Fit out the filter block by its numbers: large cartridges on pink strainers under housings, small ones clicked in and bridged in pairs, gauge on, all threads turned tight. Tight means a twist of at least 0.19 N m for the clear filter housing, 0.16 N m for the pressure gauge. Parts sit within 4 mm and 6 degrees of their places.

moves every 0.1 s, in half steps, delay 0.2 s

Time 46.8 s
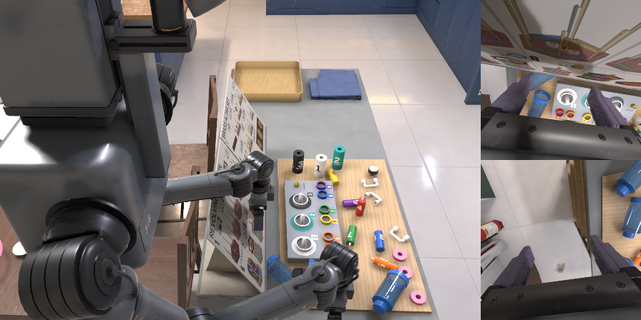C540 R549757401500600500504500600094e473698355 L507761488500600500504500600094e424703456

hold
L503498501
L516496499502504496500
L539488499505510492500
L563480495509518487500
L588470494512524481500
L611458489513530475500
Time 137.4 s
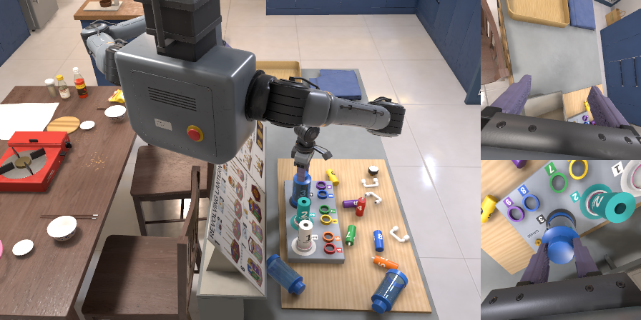C540 R550780556500600500450500413040e597681507 L476712663554576535583457466094e372662606

R499500503501608502500
R499500503501606502500
R499500503501608502500
R499500503501602502500e497510492
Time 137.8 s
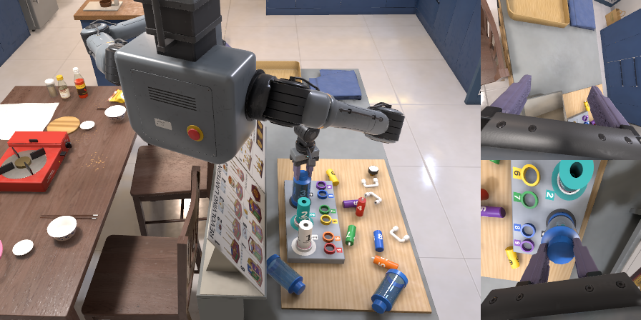C540 R550780556500600500403500477040e596685505 L476712663554576535583457466094e372662606

R499500503501590502500
R499500503501564502500
R499500503501530502500
hold
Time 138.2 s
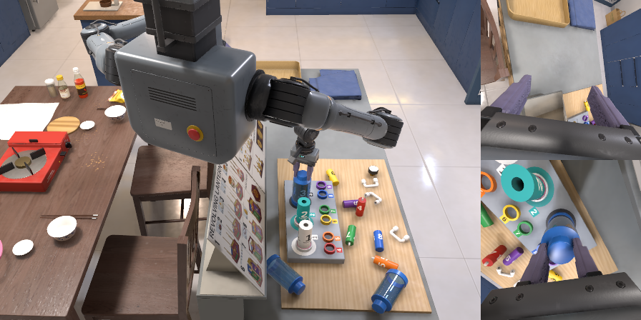C540 R550780556500600500413500550040e595687503 L476712663554576535583457466094e372662606

hold
R499500503501500502510
hold
hold
hold
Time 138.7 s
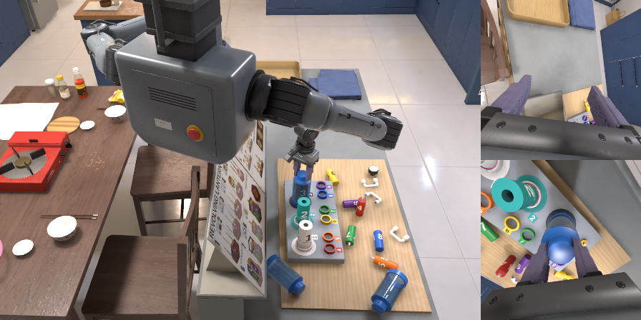C540 R550780556500600500421500561040e595688503 L476712663554576535583457466094e372662606

R499500498500494500500
R499500498500466500500
R500500500500432500500
R502500499500410500500
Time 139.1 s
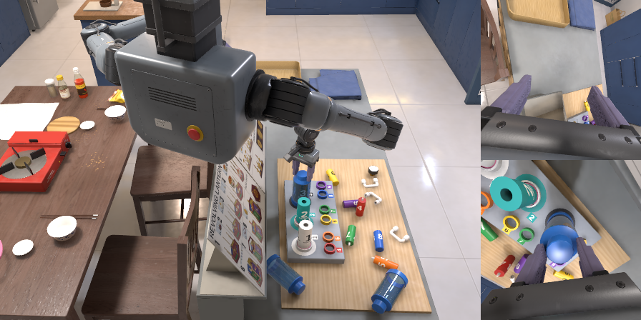C540 R550780556500600500420500560050e595688503 L476712663554576535583457466094e372662606

R500500500500398500500e506482510
R500500500500394500500
R500500500500392500500
R499500498500392500500
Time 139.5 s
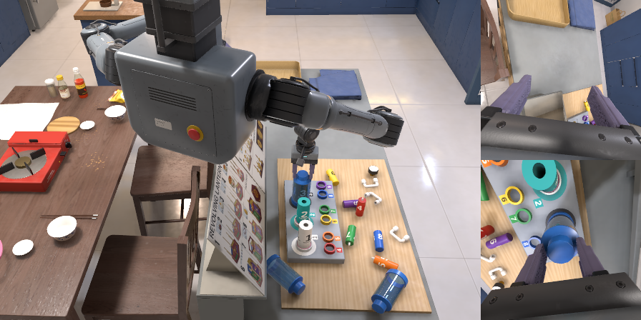C540 R550780556500600500400500502050e596686504 L476712663554576535583457466094e372662606

R500500500500392500500e506480513
R501500502500392500500
R501500502500392500500
R499500498500392500500
